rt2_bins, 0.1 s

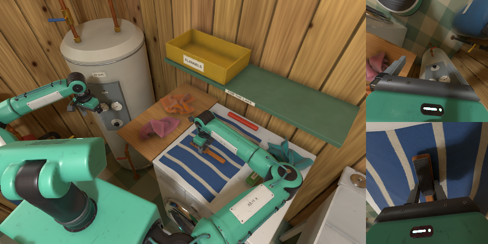R 586 -130 23, 1 -1 -100, 96 -28 1, 37. L 463 405 153, 0 0 -100, 0 100 0, 110. Base. Camera 11 -306 899, 59 29 -75, 41 -91 -3

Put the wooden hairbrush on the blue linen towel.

0 129 128 127 129 130 128 175 128 128 128 128 128 128 0 128 128 128
